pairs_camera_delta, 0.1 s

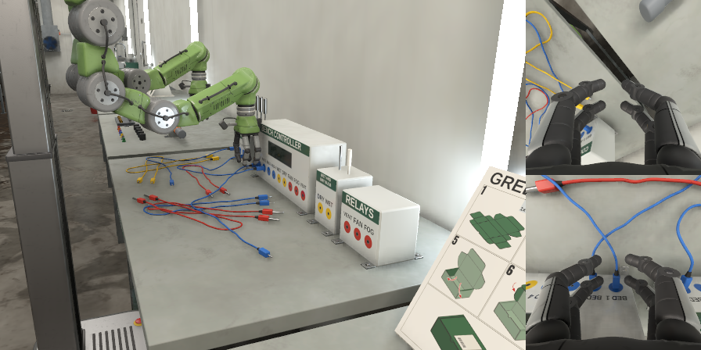R -53 -51 1507, 1 96 29, -40 -26 88, 33, tips 18 -24 146, 18 25 147, -18 24 147, -18 -24 147. L -257 -240 1871, 0 96 28, 36 -26 89, 22, tips 18 19 147, 18 -19 147, -18 -19 147, -18 19 147. Base. Camera 454, 0 -96 -29

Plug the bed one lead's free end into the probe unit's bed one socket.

R: position x=-12 y=-3 z=-46 rotation rx=-0.1 ry=+3.4 rz=+1.1 grip=-1 thumb thumb_x=+0 thumb_y=+0 thumb_z=+0 index index_x=+0 index_y=+0 index_z=+0 middle middle_x=+0 middle_y=-1 middle_z=+0 ring ring_x=+0 ring_y=+0 ring_z=+0 | L: position x=-1 y=+0 z=-1 rotation rx=+0.1 ry=+0.0 rz=+0.0 grip=-1 thumb thumb_x=+0 thumb_y=+0 thumb_z=+0 index index_x=+0 index_y=+0 index_z=+0 middle middle_x=+0 middle_y=+1 middle_z=+0 ring ring_x=+0 ring_y=+0 ring_z=+0 | base forward=+0 left=+0 turn_left=+0.0
